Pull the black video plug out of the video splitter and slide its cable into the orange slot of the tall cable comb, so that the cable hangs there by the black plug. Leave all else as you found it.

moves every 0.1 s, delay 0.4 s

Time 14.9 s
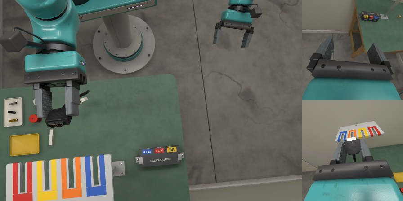C583 R459592251511500401401500489039 L573677320488543410401496511094

hold
hold
R501499493
R503499485501500500500
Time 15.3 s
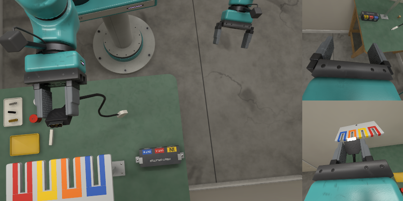C583 R459592251511500401401500489039 L573677320488543410401496511094

R505499476
R505497470501500500500
R506498467
R506498470501500500500
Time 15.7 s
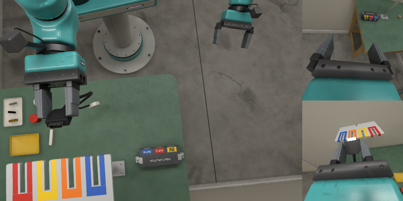C583 R460592249511500401401500489039 L573677320488543410401496511094

R504499474
R503499479
R501500485
R501500487
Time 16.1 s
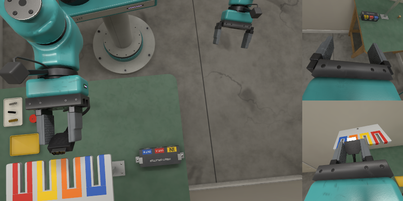C583 R462591238511501401401500489039 L573677320488543410401496511094

R501500487
R501500487
R501500488
R501500488
